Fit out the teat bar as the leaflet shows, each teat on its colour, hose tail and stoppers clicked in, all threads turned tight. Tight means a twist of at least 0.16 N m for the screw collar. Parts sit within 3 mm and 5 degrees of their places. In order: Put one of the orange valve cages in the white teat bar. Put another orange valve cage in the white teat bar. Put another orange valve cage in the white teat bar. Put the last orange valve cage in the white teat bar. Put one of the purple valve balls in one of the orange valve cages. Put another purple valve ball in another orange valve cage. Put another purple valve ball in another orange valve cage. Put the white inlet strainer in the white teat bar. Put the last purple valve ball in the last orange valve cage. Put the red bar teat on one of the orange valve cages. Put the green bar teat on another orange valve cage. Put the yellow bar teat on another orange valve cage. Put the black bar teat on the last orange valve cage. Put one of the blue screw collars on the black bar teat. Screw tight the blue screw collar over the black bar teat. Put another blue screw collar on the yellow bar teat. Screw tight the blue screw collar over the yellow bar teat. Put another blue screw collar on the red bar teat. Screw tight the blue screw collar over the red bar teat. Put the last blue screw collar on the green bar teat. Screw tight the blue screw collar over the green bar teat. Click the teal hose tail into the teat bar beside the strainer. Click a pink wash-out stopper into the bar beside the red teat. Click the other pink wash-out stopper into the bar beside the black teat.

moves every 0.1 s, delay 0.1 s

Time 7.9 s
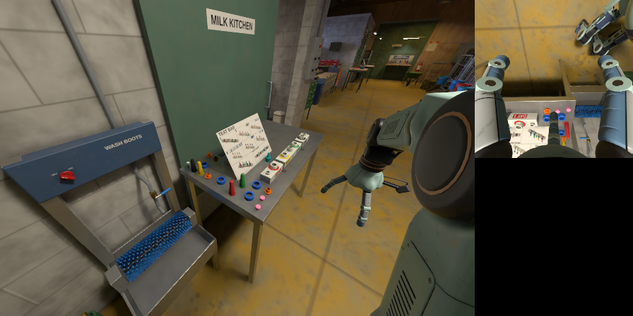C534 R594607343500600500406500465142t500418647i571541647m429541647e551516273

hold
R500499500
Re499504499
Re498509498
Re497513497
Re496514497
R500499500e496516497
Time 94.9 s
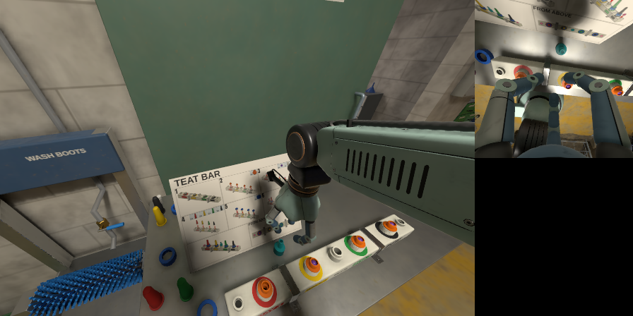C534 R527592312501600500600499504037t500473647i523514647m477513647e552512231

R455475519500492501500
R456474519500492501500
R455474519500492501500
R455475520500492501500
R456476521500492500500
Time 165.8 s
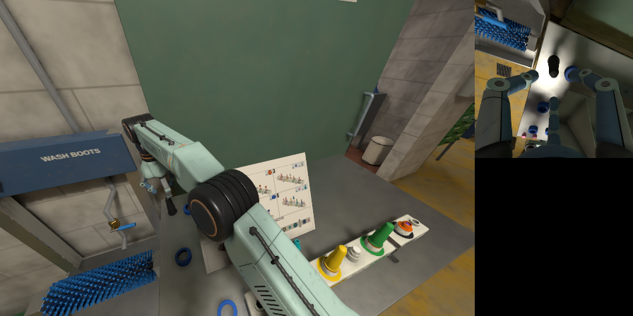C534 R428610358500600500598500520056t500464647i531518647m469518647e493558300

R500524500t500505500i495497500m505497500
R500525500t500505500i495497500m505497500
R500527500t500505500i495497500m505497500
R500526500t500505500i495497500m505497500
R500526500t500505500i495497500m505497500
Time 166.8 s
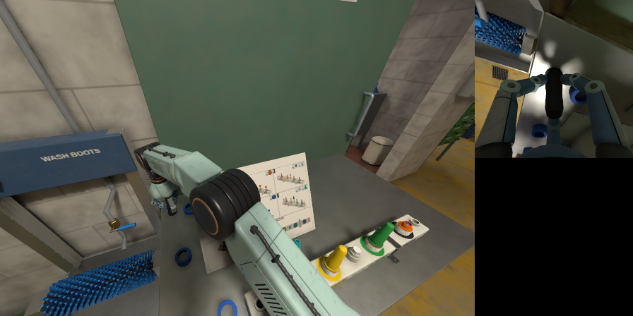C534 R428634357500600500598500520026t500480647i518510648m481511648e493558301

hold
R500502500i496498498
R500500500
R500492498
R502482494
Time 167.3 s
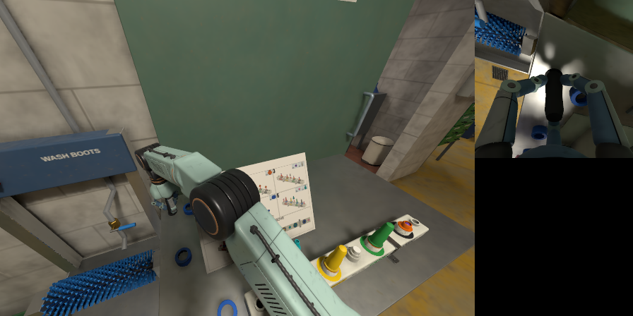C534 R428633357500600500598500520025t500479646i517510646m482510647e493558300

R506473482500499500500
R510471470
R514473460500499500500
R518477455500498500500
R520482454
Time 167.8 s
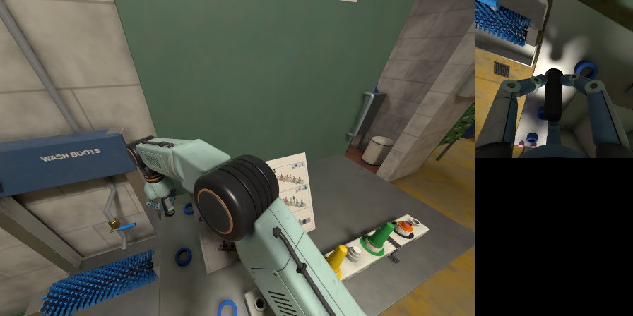C534 R433620343500600501598500522025t500479646i517510646m482510647e503538289

R521484452499499500500
R522486453499498500500
R524487454i497498499m505499498
R526487455499499499500
R528487455499499499500
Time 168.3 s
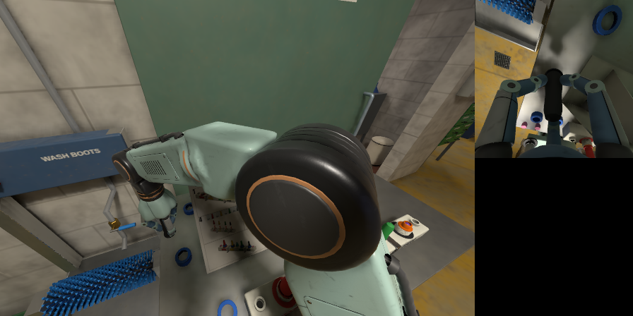C534 R447612315499600501597500525025t500479646i518510647m482510647e520522274

R529488456
R531489457
R533489459
R535489462499499499500
R538489464
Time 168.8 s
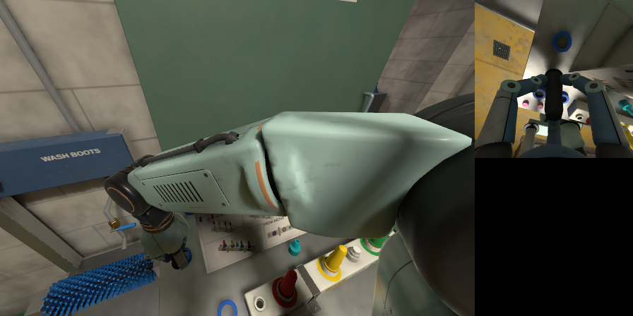C534 R465606292500600501597500526025t500479646i518510647m483511647e542513261

R540489467499500500500i496499499m503498499
R542489470499501500500
R544489473
R547490476499501499500
R549490479499501499500
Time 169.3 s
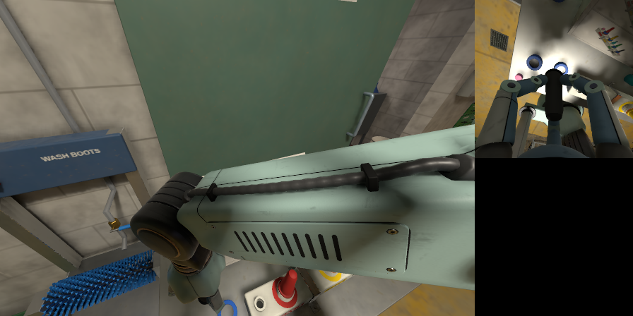C534 R489600277499600500597501525025t500479646i517510647m482510647e569513251

R551489483500502499500
R551490487500502499500
R552491492499502499500
R551492497499502499500
R547493503499502499500
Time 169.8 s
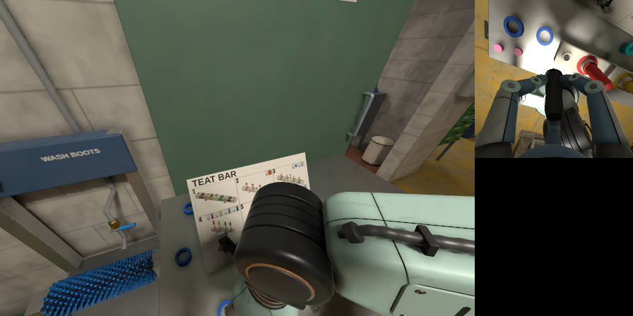C534 R514596271499600500598501522025t500479646i517510647m482510647e595523232

R541495507500502499500
R536496511500502498500
R531497515500502498500
R527498519
R525499522500501499500
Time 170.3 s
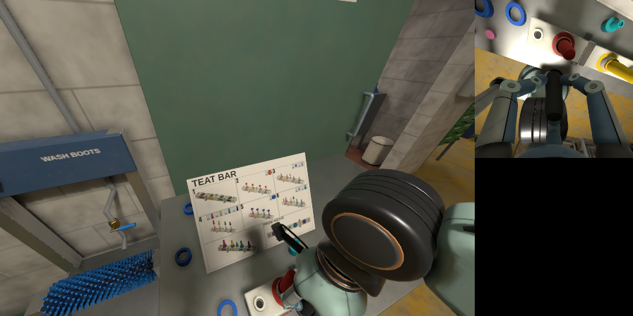C534 R534594276499600500598501519025t500479646i517510647m482510647e570525197

R526501531500501499500
R527504542500502499500
R524506549
R520507551
R517508552501501500500
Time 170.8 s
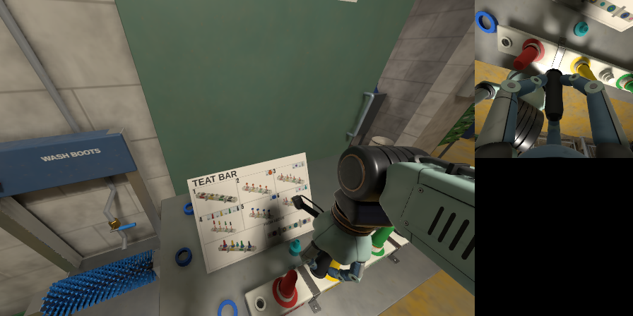C534 R547596296500600499599500516025t500479646i517510647m482510647e539516215

R515508553
R516507552
R518507551
R523506549
R528505545i498498499
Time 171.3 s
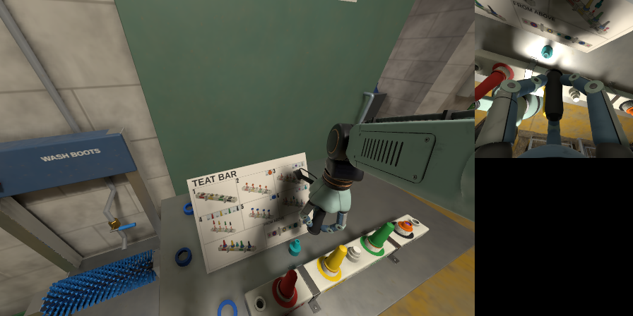C534 R558601326499600499599501515025t500479646i517510647m482510647e540512246

R536503537
R543501529501499499500
R549498520
R551496511501499499500
R553495505
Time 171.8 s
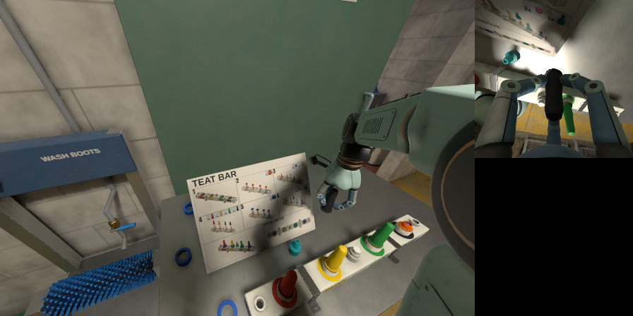C534 R582601340499600500599501516025t500479646i518510647m482510647e545514265

R552495500500499499500
R554494497
R553494494500499499500
R553495491
R552495490500499499500
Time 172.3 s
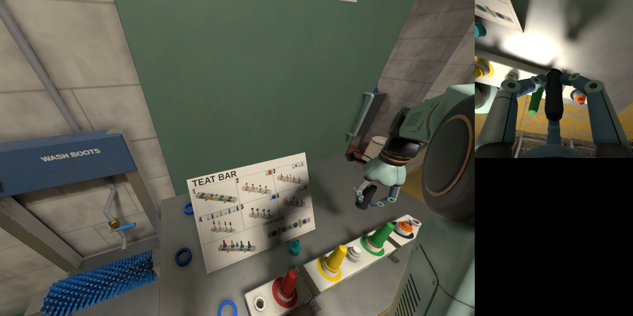C534 R611598338500600500598500518025t500479646i518510647m482510647e555517274

R551496488
R551498487500499499500
R546500487500499500500
R538502489
R525504493500499499500
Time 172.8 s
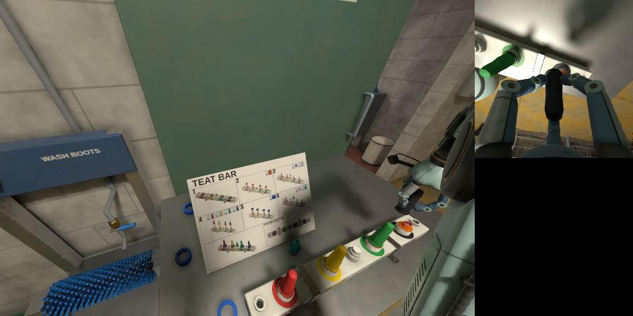C534 R635597332499600500598501519025t500479646i518510647m482510647e569521279

R513506496
R506504497
R502502499
hold
hold
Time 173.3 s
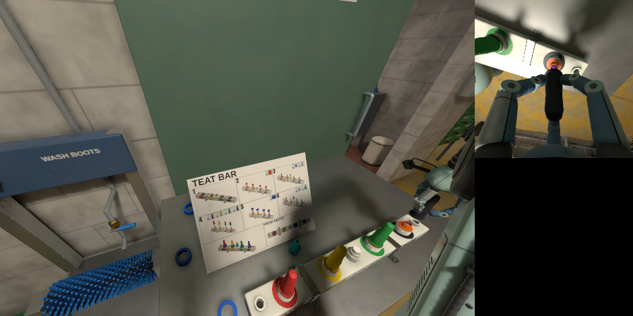C534 R640599331500600500598500520025t500479646i518510647m482510647e571521280

R500510500
R501520500499500500500
R501524500
R500522500
R500518500
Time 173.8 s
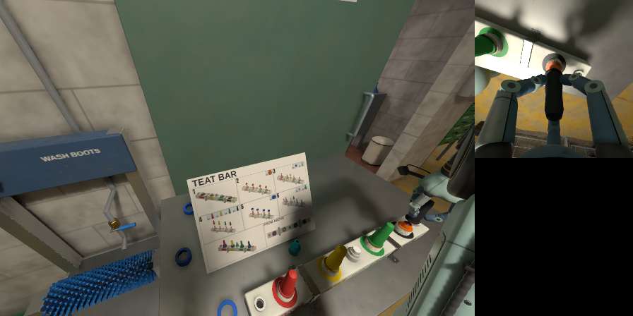C534 R641608330500600499598500520025t500479646i518510647m482510647e573523281

R500515500
R500511500
R499509500
hold
R500503501i497500499m503497499
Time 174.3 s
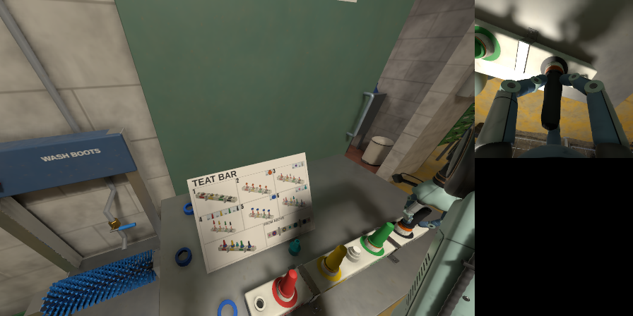C534 R641614330500600499598500520025t500479646i518510647m482511647e574523282

hold
hold
hold
hold
hold
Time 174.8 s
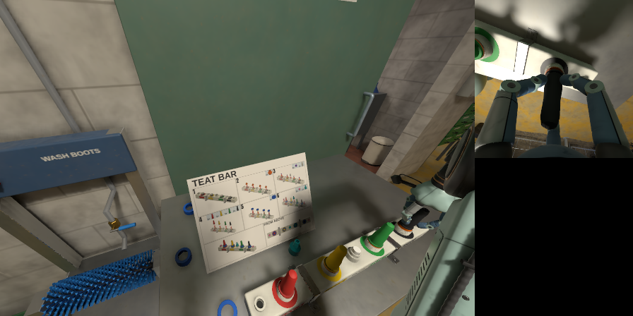C534 R641614330500600499598500520025t500479646i517510647m481510647e574523283

hold
hold
hold
hold
Ri498499500m503499499
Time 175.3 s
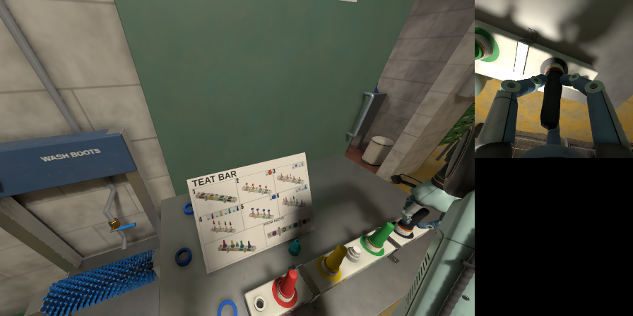C534 R641614331500600499598500520025t500479646i517510647m481510647e574523283

R500501500t500501500i499500500m501500500
Rt500499500i501501500m499500500
R500499500t500496500i503502500m497501500
R500493500t500494500i505503500m496502500
R500484500t500484500i514508500m487508500
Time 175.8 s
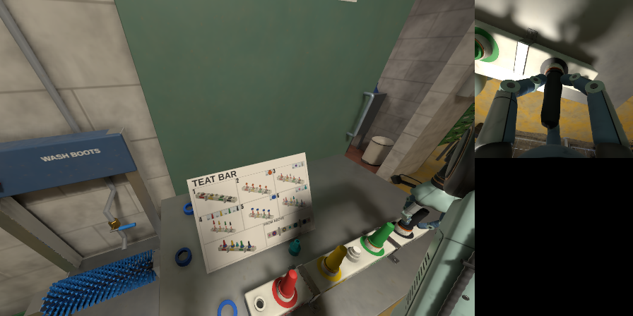C534 R641614330500600499598500520030t500477647i519512647m479511647e573523282

R500472500t500482500i517509499m484510499
R499462500m488508499
R496454501i507504500
R489451503
R474460507
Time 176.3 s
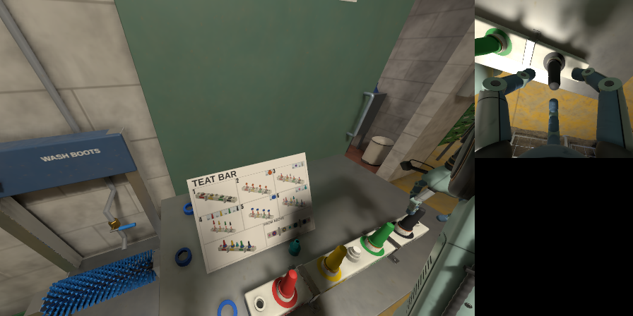C534 R639595331500600500598500520068t500458647i536521647m464521647e569521279

R459471512500499500500
R450480515500498500500
R448485516500497501500
R449488516500497501500
R449489517500497501500
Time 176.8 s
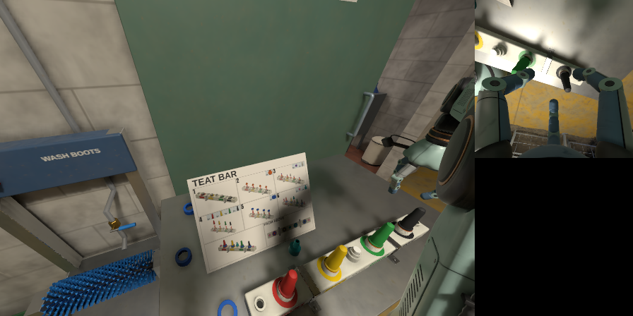C534 R616582338500600500597500524069t500458647i536521647m463521647e555516273

R448489518501496501500
R449489519501496501500
R449488520500495501500
R449488521500494501500
R450487522500493500500
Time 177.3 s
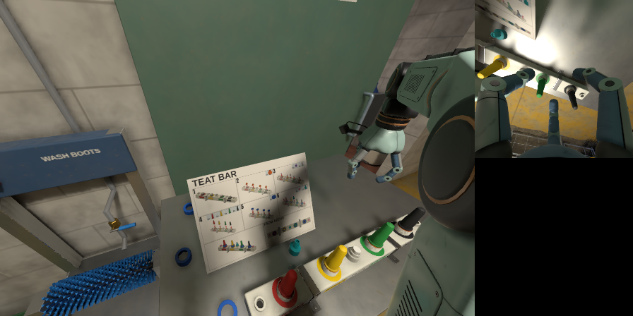C534 R588575348500600500595500531069t500458647i536521647m463521647e548515270

R451487521500492500500
R451487522500491501500
R451488523500490501500
R450489523501488501500
R450491522501487501500
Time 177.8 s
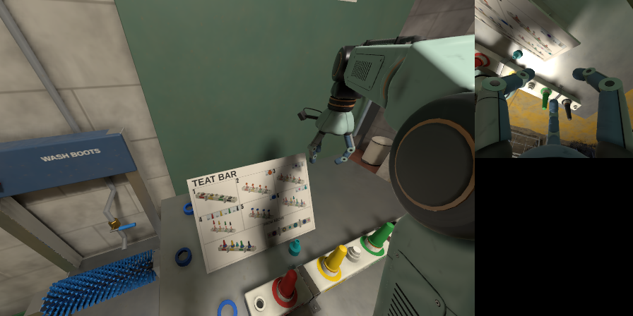C534 R558568360501600500587499549069t500458647i536521647m463521647e546517275

R449494521500485501500
R449498521500483501500
R447503519500482501500
R447507516500481501500
R447512514500479501500
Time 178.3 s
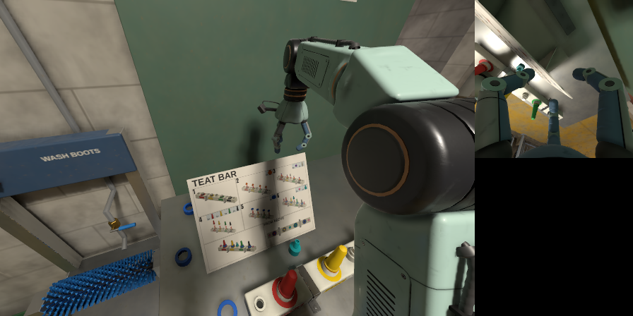C534 R530567370501600500568500574069t500458647i536521647m463521647e541522286

R448516511500478501500
R450520508500477501500
R451523505500477501500
R451525502500476501500
R451527500500474501500
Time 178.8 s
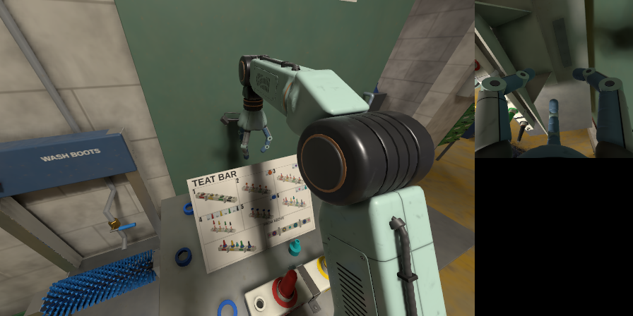C534 R502578374501600500530500595069t500458647i536521647m463521647e531528293

R452529498500473501500
R454530495500473501500
R456531493500473500500
R455532491500471500500
R455532490500470501500
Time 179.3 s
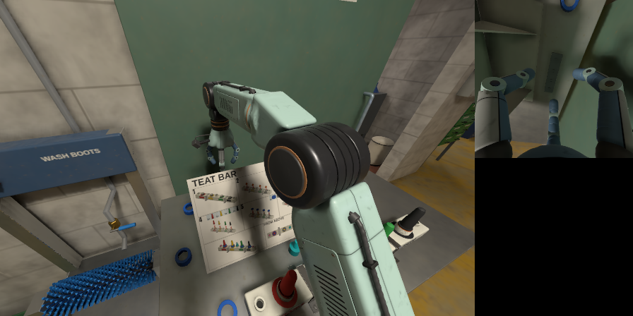C534 R479593371501600500484500599069t500458647i536521647m463521647e521534296

R457533488500470501500
R459535487500471501500
R460537486500472501500
R464539487500473500500
R467540488500475500500
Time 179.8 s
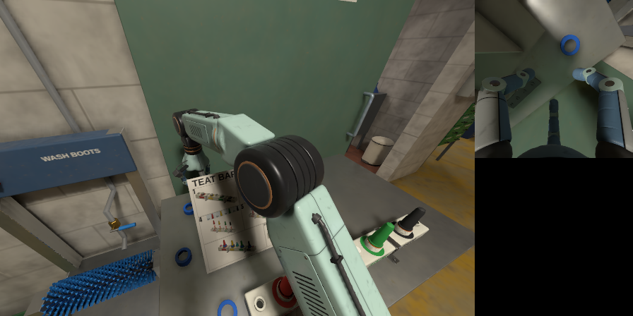C534 R456612364500600500434500575069t500458647i536521647m463521647e510540298

R476538490500481501500
R484535493500487501500
R492526496500493500500
R496517498500497500500
R499508499
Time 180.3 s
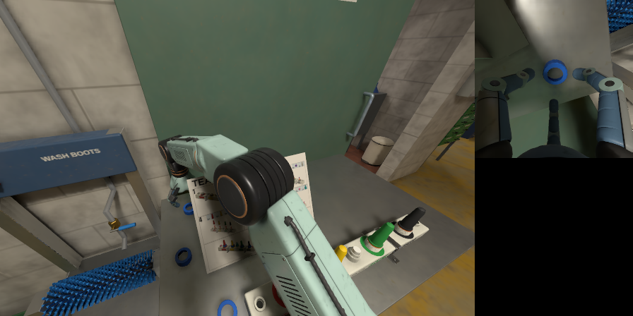C534 R446630360501600500417501555069t500458647i536521647m463521647e505546300

hold
hold
hold
R500505500t500505500i495497500m504498500
R500510500
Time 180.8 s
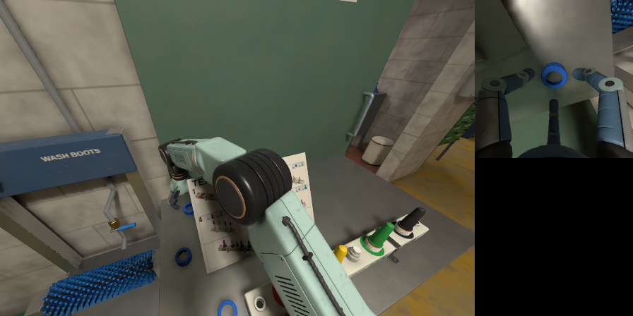C534 R446632360500600500417500555067t500459647i536521647m464521647e505546300

R500513499t500505500i495497500m504498500
R500512499t500505500i495497500m504497500
R500509500t500505500i495497500m504497500
R500506500t500505500i495497500m504498500
Rt500505500i495497500m504498500
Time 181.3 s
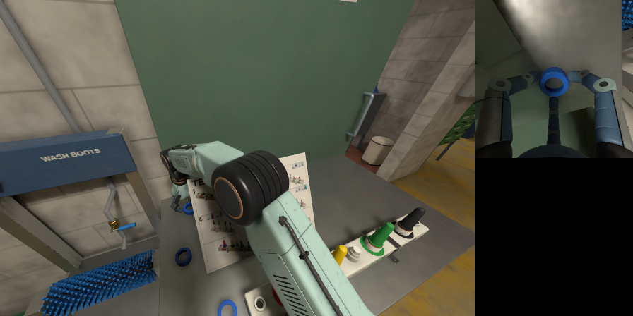C534 R446637360500600500417500555049t500468647i527516647m471517647e504547300

Rt500505500i495497500m504498500
Rt500504499i495497498m505497499
Rt500512496i484491493m516491494
R500499501t500520492i475485487m525486488
R501490501t500522491i473484485m528485486
R504479503500502500500t500521491
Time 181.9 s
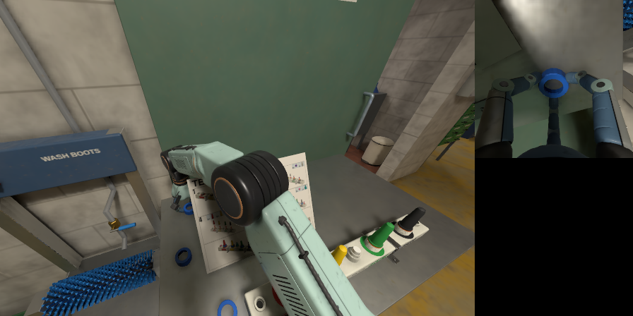C534 R446637360500600500417500555044t500470646i525515646m472516646e504547300

R514471511500506500500m527485487
R524467519500511500500
R533468525500514500500
R538471528500516500500
R540475529500517500500
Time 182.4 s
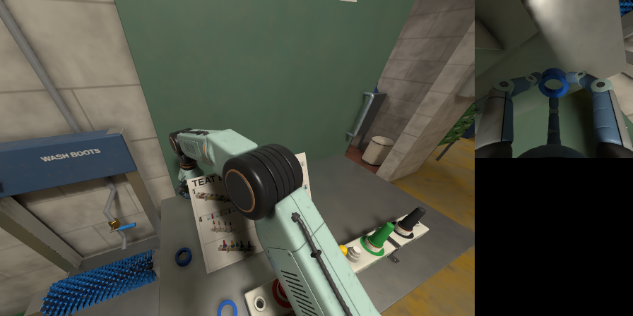C534 R458621369500600500427500569044t500471646i525515646m473516646e512543302

R541476530500517500500
R542478529500516500500
R543479529500517499500
R545479528500517499500
R545480527501517500500
